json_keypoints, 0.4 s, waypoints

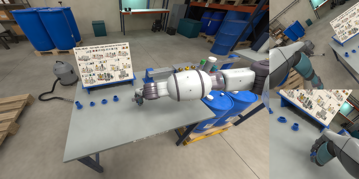R 673 -171 52, 0 1 -100, 100 3 0, 10, tips 22 42 153, 33 73 154, 9 71 154. L 635 544 434, 1 0 -100, -100 -1 -1, 119, tips 21 14 152, 30 -130 154, 6 -130 154. Base. Head -14 44. Camera 219 -20 646, 70 -18 -69, -24 -97 0
{"right": {"points": [673.5, -171.6, 172.1, 658.1, -171.4, 52.2, 688.3, -170.4, 52.1], "thumb": [21.8, 41.7, 152.6], "index": [33.5, 73.4, 154.4], "middle": [9.4, 71.1, 154.1]}, "left": {"points": [634.7, 544.3, 553.7, 565.9, 543.5, 433.3, 704.9, 544.4, 434.1], "thumb": [21.4, 13.5, 151.9], "index": [29.9, -129.6, 153.6], "middle": [5.8, -130.1, 154.5]}, "base": [0.0, 0.0, 0.000], "head": [-0.246, 0.766]}

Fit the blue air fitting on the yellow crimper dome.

{"right": {"points": [694.0, -256.2, 297.1, 683.4, -255.9, 177.2, 703.4, -255.2, 177.1], "thumb": [22.4, 50.4, 150.1], "index": [32.5, 69.2, 153.2], "middle": [9.2, 66.7, 152.3]}, "left": {"points": [634.7, 544.4, 553.5, 566.0, 543.7, 433.1, 705.0, 544.5, 433.9]}, "base": [0.0, 0.0, 0.001]}
